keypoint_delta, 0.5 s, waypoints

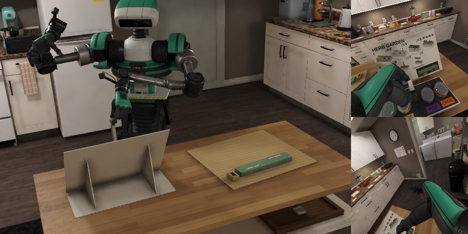R -540 442 1703, 42 53 -74, -88 2 -48, 96, tips 15 -12 123, 21 106 124, 4 106 125, -13 107 122, -28 104 102. L -308 757 1752, -38 91 -17, -39 1 92, 14, tips 15 -26 124, 15 -64 125, 7 -45 62, -10 -43 56, -22 -42 51. Base. Camera 983, -2 39 92, 100 4 0

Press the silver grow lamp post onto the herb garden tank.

R499499500502501502503501499i500500500r500500500 L500507501506500486495500512t503471490i506529487m500500500r500500500l500500500 B500500500
